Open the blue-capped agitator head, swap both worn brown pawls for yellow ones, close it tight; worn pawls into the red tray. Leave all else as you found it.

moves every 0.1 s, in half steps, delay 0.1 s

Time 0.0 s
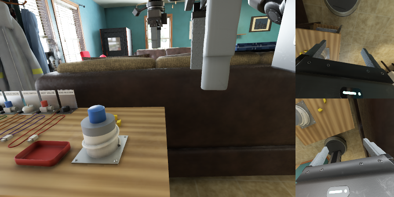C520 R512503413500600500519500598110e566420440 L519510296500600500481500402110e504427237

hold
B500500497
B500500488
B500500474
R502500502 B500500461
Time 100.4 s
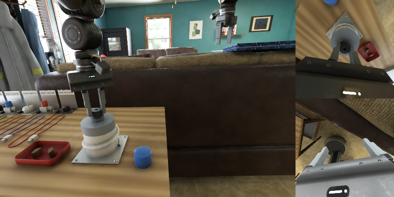C520 R602503455500600500577500564110e661420440 L462547350500600500406500467028e462455293

L500500500500630500500
L500500500500630500500
L500500500500632500500
L500500500500632500500
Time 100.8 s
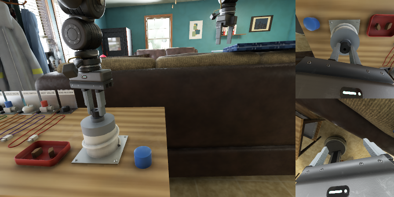C520 R602503455500600500577500564110e661420440 L462547350500600500415500553028e463453294

L500500500500632500500
L498500500498630500500
L498500500498630500500e498504500
L498500500500630500500
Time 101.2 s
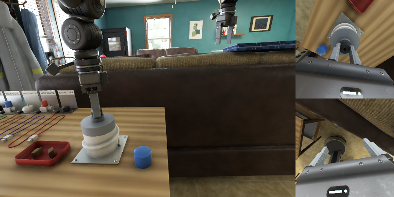C520 R602502455500600500577500564110e661420440 L462547350500600500489500599028e463452294

L498500500500630502500
L498500500500632502500e501500504
L498500500500630502500
L498500500500630502500
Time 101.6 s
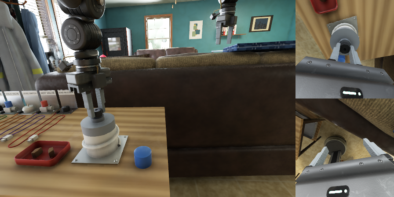C520 R602503455500600500577500564110e661420440 L462547350500600500570500571028e463452294

L500500500500632502500e500502502
L500500500500630502500
L500500500500630502500
L500500500500632500500e500500500
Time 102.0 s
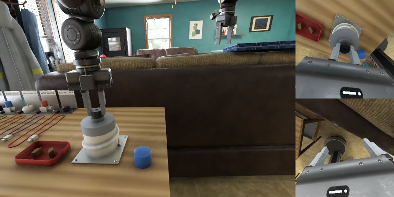C520 R602502455500600500577500564110e661420440 L462547350500600500599500489028e463452294

L500500500500630500500
L500500500500632500500
L500500500500630500500
L500500500500628500500e498506498
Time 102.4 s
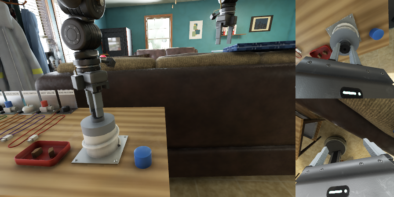C520 R602503455500600500577500564110e661420440 L462547350500600500554500416028e463451295

L500500500500612500500
L500500500500590500510
L500500500500554500509
L500500500500522500500
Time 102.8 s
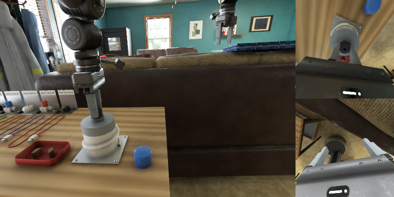C520 R602502455500600500577500564110e661420440 L462547350500600500494500400031e463452294

hold
hold
hold
L500500500502462500500
L500500500502422500500
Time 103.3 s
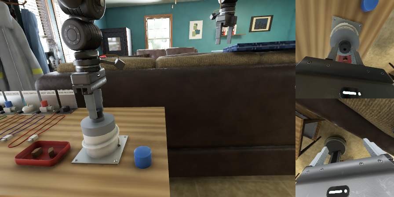C520 R602503455500600500577500564110e661420440 L462547350500600500494500400037e463452294

L500500500500392500500
L500500498500378500500
L500500500500370500500
L502500500500370500500e497510495
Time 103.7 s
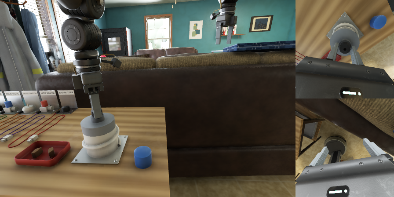C520 R602503455500600500577500564110e661420440 L461547350500600500564500423037e462456293

L500500500500370500500
L500500500500370500500
L500500500500370500500e498506498
L500500500500370500500e500494498
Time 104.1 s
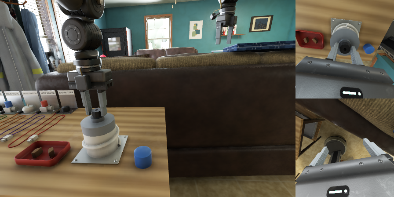C520 R602503455500600500577500564110e661420440 L462547350500600500600500502037e462458293

L500498500500372500500
L502498500500370500500e498504498
L500500498500370500500e502494502
L500500500500370500500
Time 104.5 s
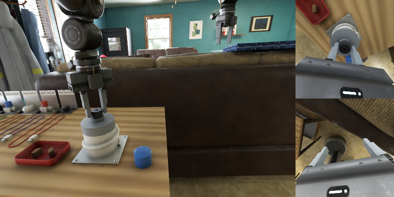C520 R602503455500600500577500564110e661420440 L462547350500600500561500579037e462457293

L500500500500370500500e500502500
L500500500500368500500e500500500
L500500500500370500500e502494502
L500498500500370500500
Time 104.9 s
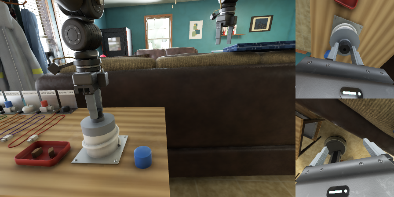C520 R602503455500600500577500564110e661420440 L461547350500600500477500597037e462457293

L502500498500370500500e498506498
L500500498500368500500e500496498
L500500500500370500500
L500500500500368500500e500502500
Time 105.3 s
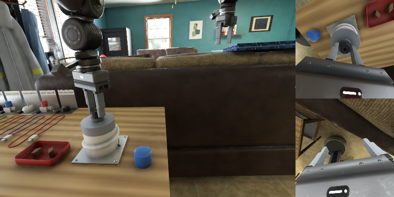C520 R602503455500600500577500564110e661420440 L462547349500600500410500543037e462457293

L500500500500370500500e500496498
L500498500500372500500e502494502
L500498500500388500500
L500500500500410500462
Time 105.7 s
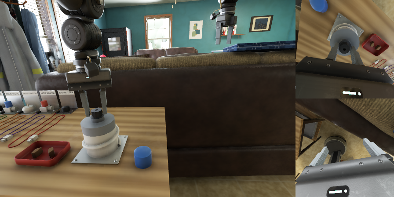C520 R602502455500600500577500564110e661420440 L462547350500600500410500457037e462457293

L500502500500446500500
L500500500
hold
hold
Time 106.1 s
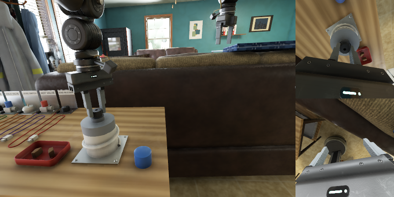C520 R602503455500600500577500564110e661420440 L462547350500600500428500431028e461458292

hold
L500500500500538500500e502490500
L500500500500576500500
L500500500500608500500
L500500500500622500500e504484503
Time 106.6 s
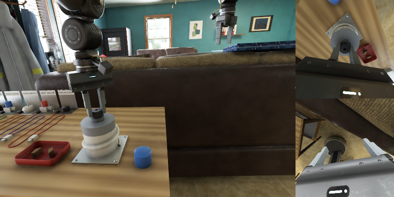C520 R602503455500600500577500564110e661420440 L462547350500600500409500458028e462457293

L500500500500628500500
L500500500500630500500
L500500500500630500500e505482505
L500500500500630500500
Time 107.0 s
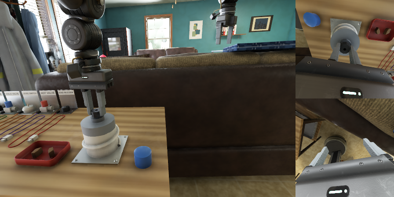C520 R602503455500600500577500564110e661420440 L462547350500600500410500543028e463453294

L500500500500630500500e502494502
L500500500500632500500
L498500500500630500500
L498500500500630500500e500500500
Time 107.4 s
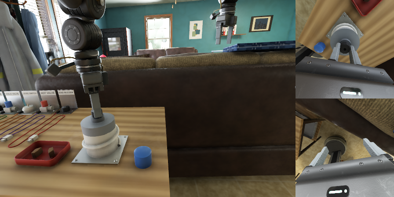C520 R602502455500600500577500564110e661420440 L462547350500600500478500597028e463452294

L498500500500630500500
L498500500500630500500
L500500500500630502500e500500502
L500500500500630502500
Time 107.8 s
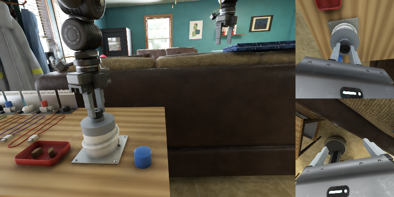C520 R602502455500600500577500564110e661420440 L462547350500600500562500579028e463452294

L500500500500630500500
L500500500500632500500e500506502
L500500500500632500500
L500500500500632500500
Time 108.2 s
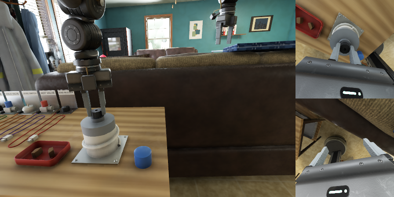C520 R602503455500600500577500564110e661420440 L462547350500600500600500501028e463452294

L500500500500632500500e500500500
L500500500500630500500
L500500500500630500500
L500500500500628500500
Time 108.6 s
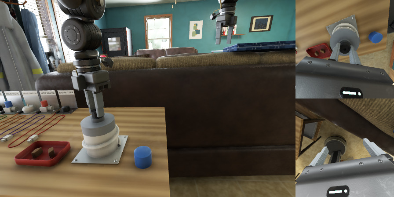C520 R602503455500600500577500564110e661420440 L462547350500600500563500423028e463452294

L500500500500612500500
L500500500500590500510
L500500500500554500500
hold
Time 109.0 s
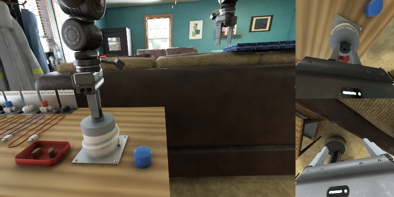C520 R602503455500600500577500564110e661420440 L462547350500600500497500400032e464450295

hold
hold
hold
L500500500500462500500
L500500500500422500500
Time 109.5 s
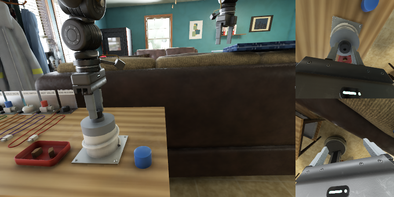C520 R602503455500600500577500564110e661420440 L462547350500600500495500400038e464450295

L500500500500392500500
L500500500500380500500
L500500500500372500500
L500500498500370500500
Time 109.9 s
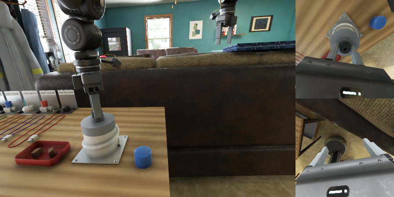C520 R602503455500600500577500564110e661420440 L462547350500600500564500423038e463454294

L500500500500370502500e497510495
L500500500500370502500
L500500500500370500500
L500500500500370500500
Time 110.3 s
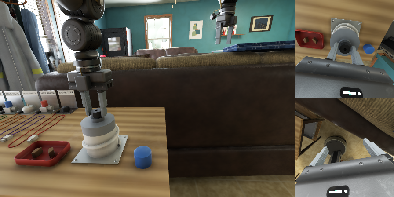C520 R602503455500600500577500564110e661420440 L462547350500600500600500502038e462457293

L500500500500370500500e500498500
L500500500500370500500e502488500
L502500500500368500500
L502500500500368500500e498506498
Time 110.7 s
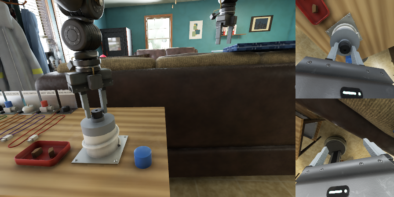C520 R602503455500600500577500564110e661420440 L461548350500600500561500579038e462457293

L500500500500368500500e500500500
L498500498500370500500
L500500498500370500500e499502496
L500500500500370500500e502494502
